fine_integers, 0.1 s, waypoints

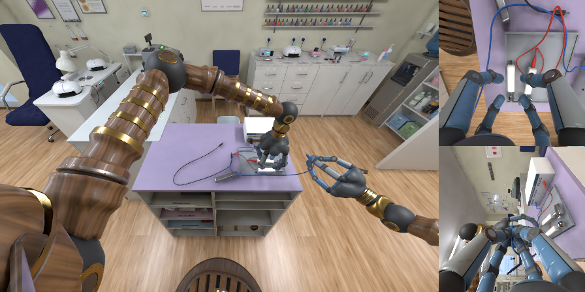R 577 -304 192, 69 72 0, -51 49 -71, 4, tips 0 -9 179, 10 0 178, 0 15 180, -13 0 180. L 619 -141 96, 0 0 -100, 57 82 0, 56, tips 0 38 179, 38 0 179, 0 -37 179, -38 0 179. Base. Camera 116 9 699, 68 12 -72, 17 -98 0
57656,-30438,19163,-11182,10973,139,423,0,-909,17930,969,-7,17828,46,1474,17962,-1346,-28,17957,61915,-14126,9608,-9321,-29968,-65,5598,0,3820,17885,3752,-18,17852,16,-3738,17886,-3756,4,17867,0,0,0

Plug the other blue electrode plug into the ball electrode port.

57704,-30501,19119,-11157,10922,120,0,0,-109,17494,29,-26,17347,46,236,17315,-140,-27,17314,61909,-14115,9143,-9341,-29991,-33,5623,0,3839,17841,3790,-18,17865,15,-3770,17898,-3793,3,17880,18,44,-4
